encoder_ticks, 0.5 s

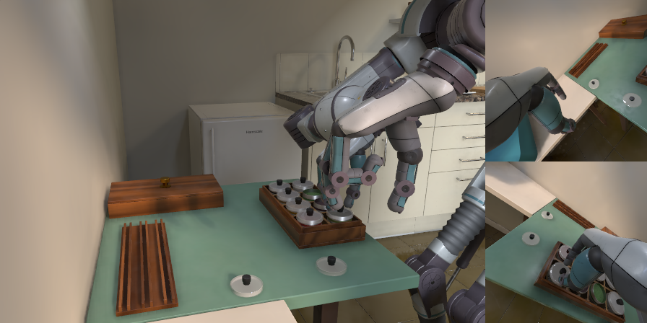R joints 75 20 -75 127 17 -110 82, 526 100 861, 0 0 -100, 100 0 0, 13, tips 22 34 153, 23 80 155, 9 54 83. L joints 59 76 -27 115 75 -64 12, 662 420 1003, 0 0 -100, -94 34 0, 36, tips 21 -19 153, 21 -97 155, 9 -55 92. Torso joints 443. Base. Camera 940 857 1196, -23 -93 -28, -97 25 -1
2903,2275,1192,3496,2239,800,2975,13,22,34,153,23,80,155,9,54,83,2723,2916,1738,3354,2896,1324,2183,36,21,-19,153,21,-97,155,9,-55,92,443,0,0,2048

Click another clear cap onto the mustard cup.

2944,2213,1210,3440,2270,782,2967,12,21,35,153,23,81,155,9,55,90,2722,2916,1738,3351,2897,1325,2182,36,21,-19,153,21,-97,154,9,-55,92,443,0,0,2048
